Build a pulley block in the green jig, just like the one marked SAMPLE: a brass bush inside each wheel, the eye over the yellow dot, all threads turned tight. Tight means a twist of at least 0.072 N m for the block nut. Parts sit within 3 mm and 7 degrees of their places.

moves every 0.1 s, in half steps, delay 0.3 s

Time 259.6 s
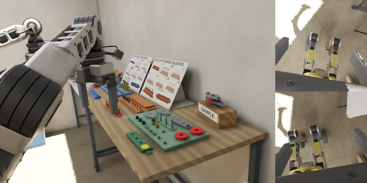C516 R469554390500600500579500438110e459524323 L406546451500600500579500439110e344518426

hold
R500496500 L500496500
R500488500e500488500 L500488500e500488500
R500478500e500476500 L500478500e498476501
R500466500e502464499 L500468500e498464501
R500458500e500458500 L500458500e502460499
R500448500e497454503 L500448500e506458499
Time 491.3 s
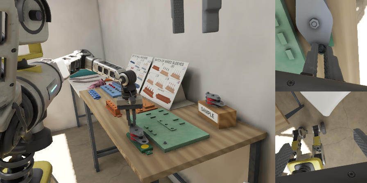C516 R523506339500600500518500402110e470477297 L486605471500600500400500505012e429531512

L500500500500620500500
L501500502500618500500
L501500502500618500500e500498500
Re504504498 L500500500501618502500
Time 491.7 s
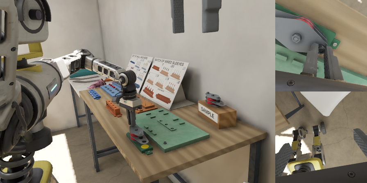C516 R523506340500600500518500402110e470476297 L486605471500600500449500586012e429531512

L500500500501618502500e505494497
L500500500500618500500
L500500500498618501500
L500500500498620501500
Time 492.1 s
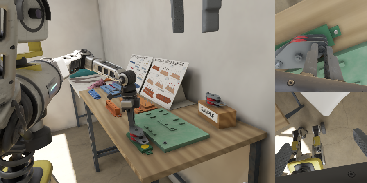C516 R523506340500600500518500402110e471476297 L486605471500600500533500594012e429531512

L500500500500620500500e504494498
L500500500500618500500
L501500502500618500500
L501500502501618502500
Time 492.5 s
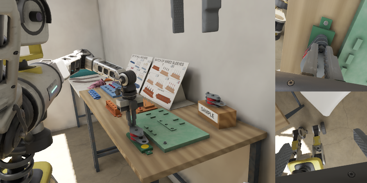C516 R523506340500600500518500402110e471477297 L486605471500600500589500546012e429531512

L501500502500618500500
L500500500500618500500e500494500
L500500500500618500500
L500500500501620502500
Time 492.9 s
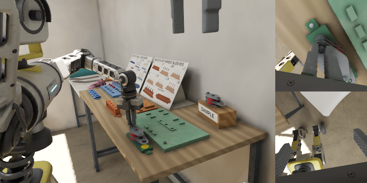C516 R523506339500600500518500402110e471477297 L486605471500600500587500451012e429530511

L501500502501612502500
L501500502500570500500
L501500502500526500500
hold
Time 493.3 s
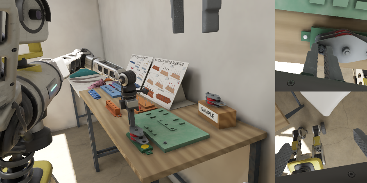C516 R523506339500600500518500402110e471477297 L486605471500600500519500402012e429530511

hold
L500500500502500499510
L500500500502500499508
L500500500500492500500
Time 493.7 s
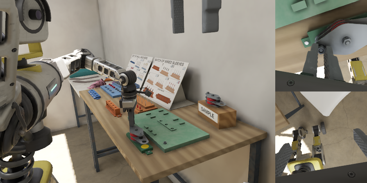C516 R523506339500600500518500402110e471477297 L486605471500600500487500401012e429530511

L500500500500450500500e500494500
L500500500500408500500
L499500498500386500500
L498500501500382500500
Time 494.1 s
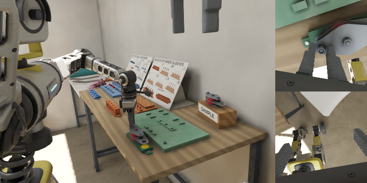C516 R523506340500600500518500402110e471477297 L486605471500600500489500401020e430530511

L498500501502382499500e498498501
L500500500502382499500
L501500497502382499500
L500500500499382498500
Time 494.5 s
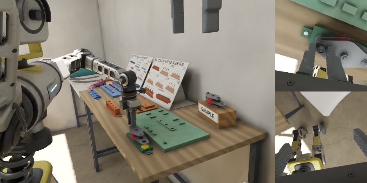C516 R523506339500600500518500402110e471477297 L486605471500600500552500414020e429530511

L500500500499382498500e499498498
L500500500500380500500
L502500499502380499500
L500500500502382499500
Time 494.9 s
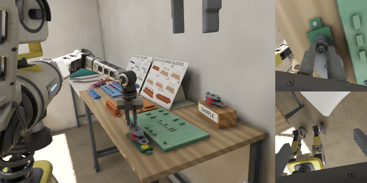C516 R523506339500600500518500402110e471477297 L486605471500600500600500495020e429531512

L500500500500382500500
L500500500500382500500e502498499
L500500500502382499500
L500500500501382497500
